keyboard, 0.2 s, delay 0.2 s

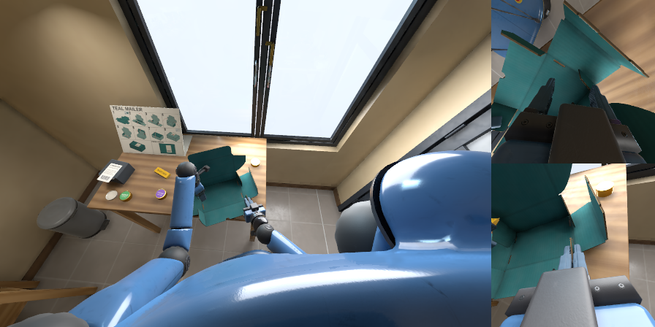R 9 803 325, -32 49 81, 95 14 29, 7. L -240 778 357, -1 100 2, -67 -2 75, 69. Base. Camera 862, 0 82 57, 100 0 0

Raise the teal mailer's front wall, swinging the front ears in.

R> a4 r2 w11 k10 q1 l4 x7
